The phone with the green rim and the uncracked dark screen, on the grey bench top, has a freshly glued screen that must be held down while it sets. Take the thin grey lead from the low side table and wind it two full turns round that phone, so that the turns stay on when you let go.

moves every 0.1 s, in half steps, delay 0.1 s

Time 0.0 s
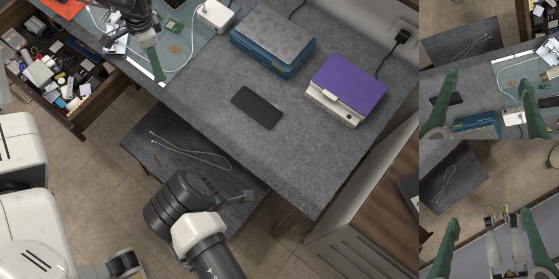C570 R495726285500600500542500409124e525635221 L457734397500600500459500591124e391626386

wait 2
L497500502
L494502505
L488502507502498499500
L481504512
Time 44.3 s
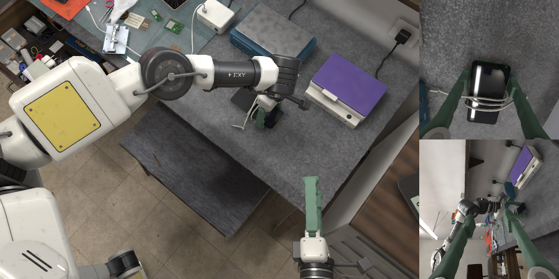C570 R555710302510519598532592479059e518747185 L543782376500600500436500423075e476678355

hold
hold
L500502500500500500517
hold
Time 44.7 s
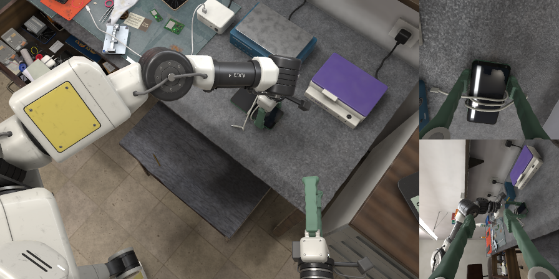C570 R555710302510519598532592479059e518747185 L543782376500600500436500423075e476678355

hold
hold
hold
hold
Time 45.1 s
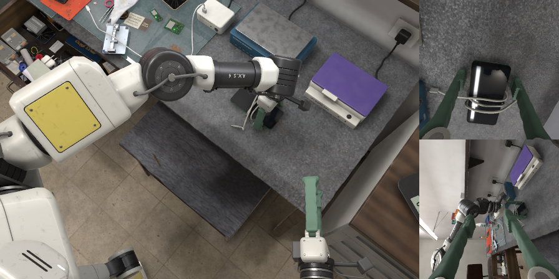C570 R555710302510519598532592479059e518747185 L543782376500600500436500423092e476678355

hold
L500494500
L500486500
L500468500
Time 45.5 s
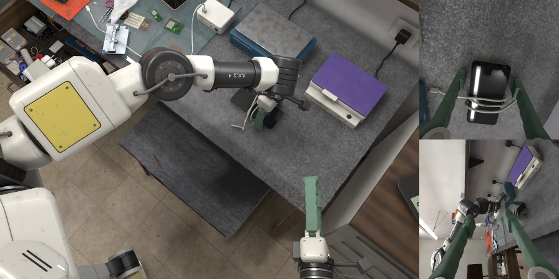C570 R555710302510519598532592479059e518747185 L543782376500600500436500423092e476677355

L499448498500500497507
L496430498504500492500e462450549
L488420497506500485500e440446576
Re500496500 L488418497508500484504e435444570
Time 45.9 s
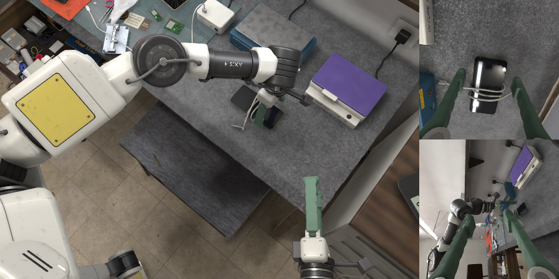C570 R556710302509519598532592479059e518747185 L542772376503600501436503423099e472670360

R498498501 L492422496506500485500
L491448494504500489500
L499456498503500490500
L496482498
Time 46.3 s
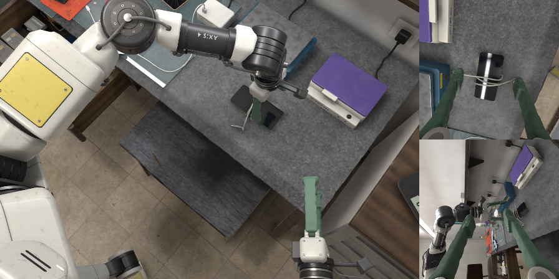C570 R555710302510519598532592479059e518747185 L540756375515599507437515424103e459659373

L499494498
hold
hold
hold
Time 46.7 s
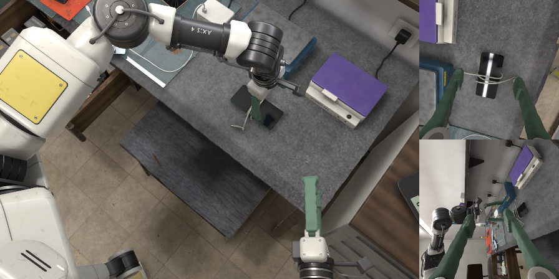C570 R555710302510519598532592479059e518747185 L540753375516598507437516424103e457658374

L498500501
hold
hold
hold
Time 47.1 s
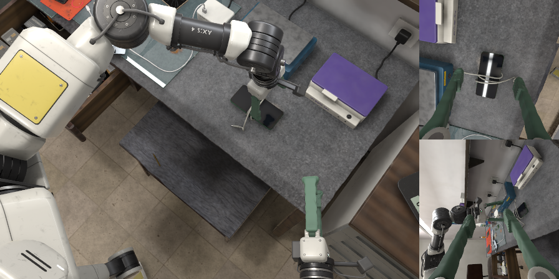C570 R555710302510519598532592479059e518747185 L540753375516598507437516424103e458658374

hold
hold
hold
hold
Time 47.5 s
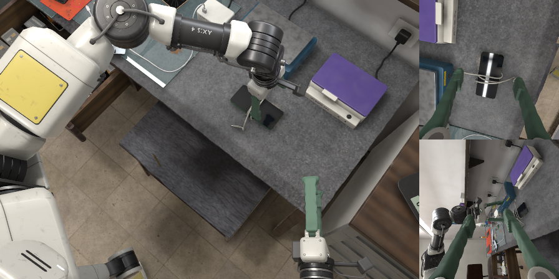C570 R555710302510519598532592479059e518747185 L540753375516598507437516424103e458658374

hold
hold
hold
hold
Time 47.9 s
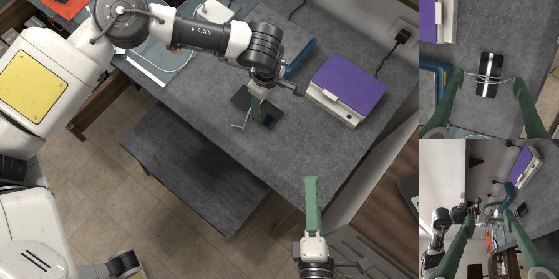C570 R555710302510519598532592479059e518747185 L540753375516598507437516424103e458658374

done
